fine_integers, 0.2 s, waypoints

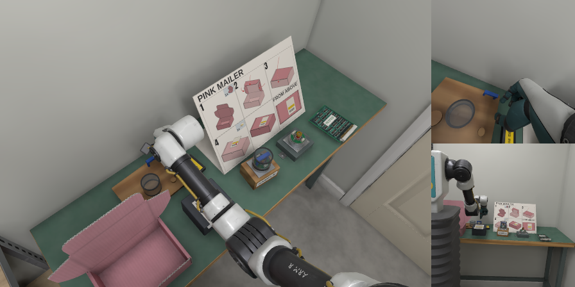R 612 -272 918, -4 16 -99, 98 -21 -7, 13, tips 15 27 124, 15 66 126, 6 44 75, -10 40 66, -22 39 59. Base. Camera 163 -41 1738, 38 -39 -84, -70 -71 1
61245,-27241,91825,-23314,-18724,-1043,1309,1523,2696,12398,1523,6640,12559,648,4371,7454,-973,4041,6633,-2161,3895,5946,0,0,0

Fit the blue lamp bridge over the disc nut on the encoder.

64401,-26049,90557,-22243,-20128,-1803,1278,1523,2704,12398,1551,6623,12496,644,4367,7459,-976,4044,6647,-2106,3976,5876,-4,5,0
